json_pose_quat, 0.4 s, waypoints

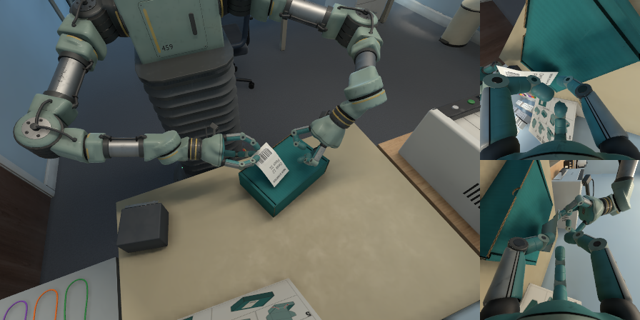R 464 121 165, 21 95 -24, 53 10 84, 18, tips 0 -18 146, 14 8 147, -14 9 146. L 500 254 125, 2 -57 -82, -2 82 -57, 11, tips 0 2 148, 16 -9 108, -17 -9 109. Base. Camera 859 8 704, -58 10 -81, 27 96 -7
{"right": {"position": [0.464, 0.121, 0.165], "rotation": [0.090, -0.285, -0.735, -0.609], "gripper": 0.018, "thumb": [0.000, -0.018, 0.146], "index": [0.014, 0.008, 0.147], "middle": [-0.014, 0.009, 0.146]}, "left": {"position": [0.500, 0.254, 0.125], "rotation": [0.006, -0.012, 0.954, -0.301], "gripper": 0.011, "thumb": [0.000, 0.002, 0.148], "index": [0.016, -0.009, 0.108], "middle": [-0.017, -0.009, 0.109]}, "base": [0.000, 0.000, 0.000]}

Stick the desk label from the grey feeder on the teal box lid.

{"right": {"position": [0.460, 0.157, 0.151], "rotation": [0.031, -0.312, -0.707, -0.634], "middle": [-0.014, 0.008, 0.146]}, "left": {"position": [0.476, 0.282, 0.128], "rotation": [-0.004, 0.016, 0.953, -0.302], "gripper": 0.010, "thumb": [0.000, 0.000, 0.147]}}
